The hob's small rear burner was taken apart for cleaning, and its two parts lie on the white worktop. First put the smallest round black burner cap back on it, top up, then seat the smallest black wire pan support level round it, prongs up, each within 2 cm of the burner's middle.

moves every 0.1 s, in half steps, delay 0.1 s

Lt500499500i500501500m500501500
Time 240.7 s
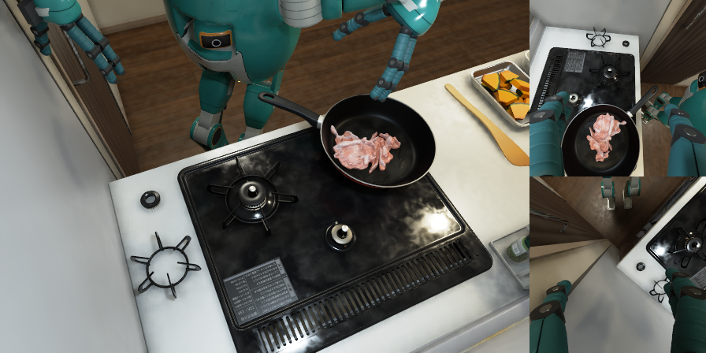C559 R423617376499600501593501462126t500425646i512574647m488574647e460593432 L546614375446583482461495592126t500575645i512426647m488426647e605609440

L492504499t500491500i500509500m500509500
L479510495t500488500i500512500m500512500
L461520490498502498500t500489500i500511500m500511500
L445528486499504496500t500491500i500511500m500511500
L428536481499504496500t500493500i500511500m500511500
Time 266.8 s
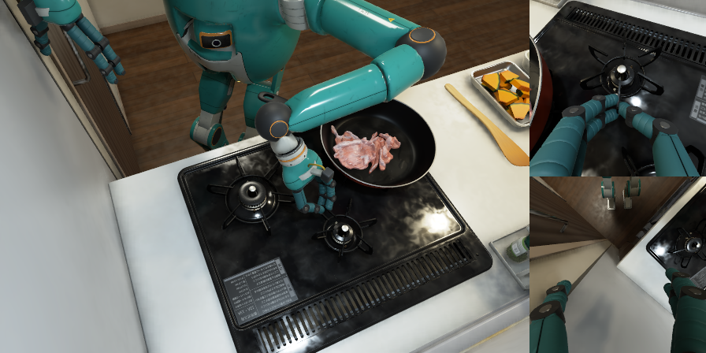C559 R423617376499600501593501462126t500425646i512574647m488574647e460593432 L537681337546583468433510427000t500508644i512494646m488494646e578618385

L498512502501498496500
L498514502
L500514500498500498500
L500514500
L498512500
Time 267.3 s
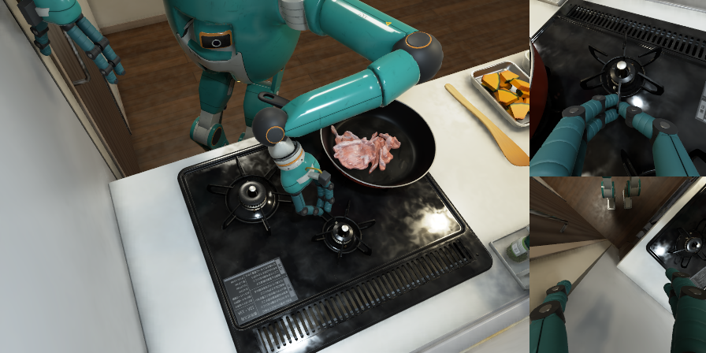C559 R423617376499600501593501462126t500425646i512574647m488574647e460593432 L537684337548582469433511426000t500508644i512494646m488494646e576619384

L498510500
L500510500
L500508500
hold
hold
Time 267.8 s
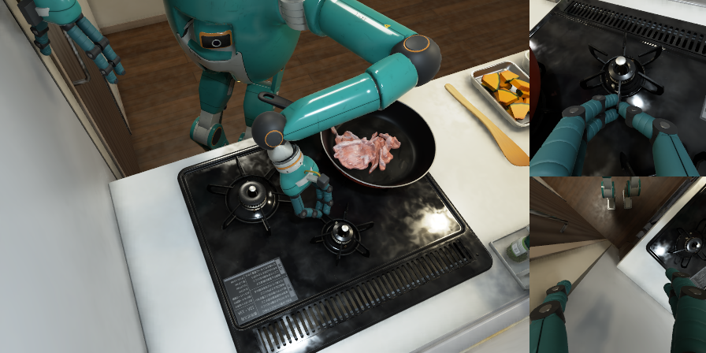C559 R423617376499600501593501462126t500425646i512574647m488574647e460593432 L537687337548582468433511426000t500507644i512494646m488494646e576620383

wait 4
Lt500486493i500513494m500512494
Lt500501500i500501500m500501500
Lt500501500i500499500m500499500
L500500500t500502500i500497500m500497500
L500500500t500503500i500496500m500496500
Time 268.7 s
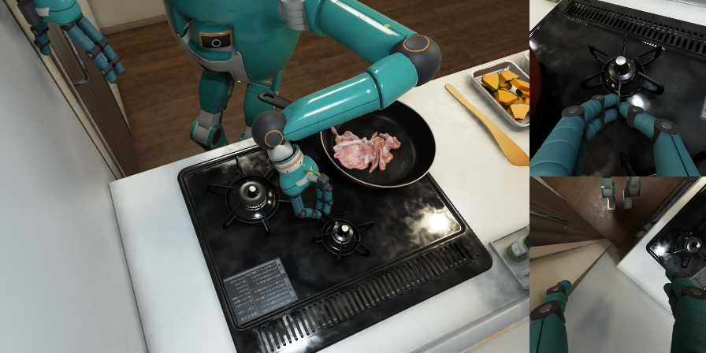C559 R423617376500600501593501462126t500425646i512574647m488574647e460593432 L537687337548582468433511426000t500510645i512492647m488493647e576620383

L500496500t500508500i500491500m500491500
L500486500t500518500i500484500m500483500
L500472502t500522501i500478500m500478500
L498456502
L493444503t500509500
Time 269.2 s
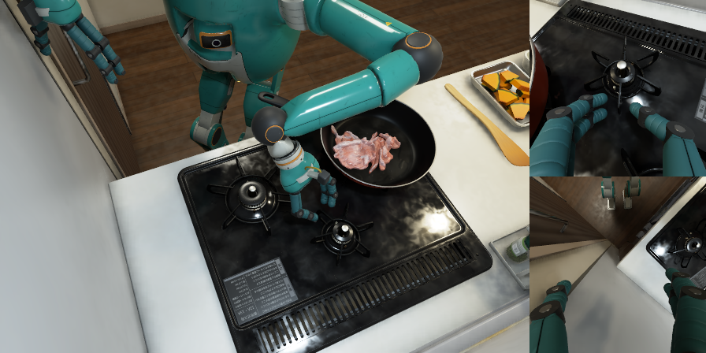C559 R423617376499600501593501462126t500425646i512574647m488574647e460593432 L537682338548582468433511426037t500529646i512474647m488474647e576620384

L482434510502498500500
L469428518
L458432524e475470490
L452440527e467460489
L456448524e467460491
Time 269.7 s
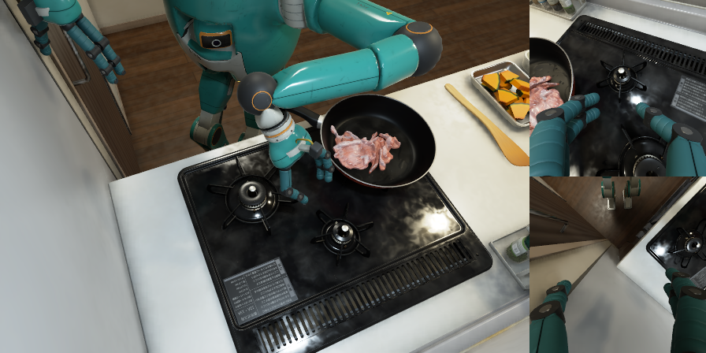C559 R423617376499600501593501462126t500425646i512574647m488574647e460593432 L529665342548582469434511426050t500534645i512467647m488467647e573614383

L463460521e473466494
L476472513500500500500e480476497
L485482508e486484498
L491490505e494486501
hold
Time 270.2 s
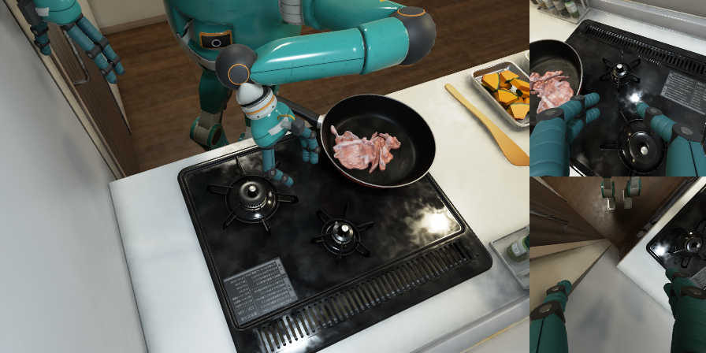C559 R423617376499600501593501462126t500425646i512574647m488574647e460593432 L522656346549582469434511426050t500534645i512467647m488467647e567606382

hold
hold
hold
hold
hold
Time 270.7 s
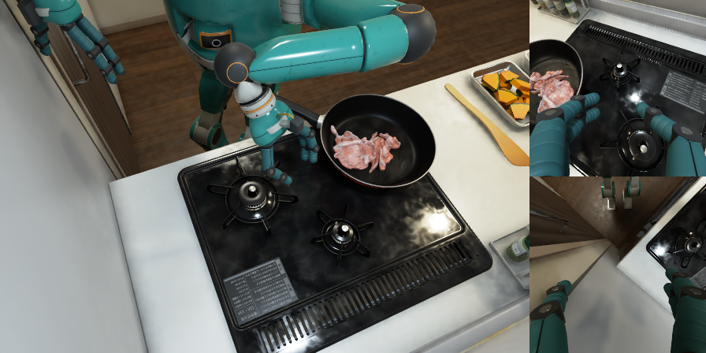C559 R423617376500600501593501462126t500425646i512574647m488574647e460593432 L522656346549582469434511426050t500534645i512467647m488467647e566605382

hold
hold
hold
hold
hold
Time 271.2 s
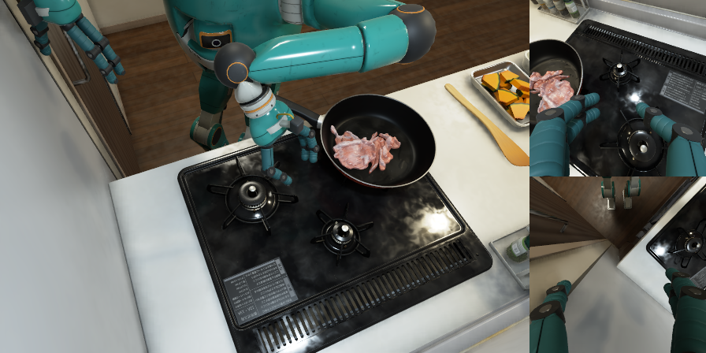C559 R423617376500600501593501462126t500425646i512574647m488574647e460593432 L522656346549582469434511426050t500534645i512467647m488467647e566605382

done
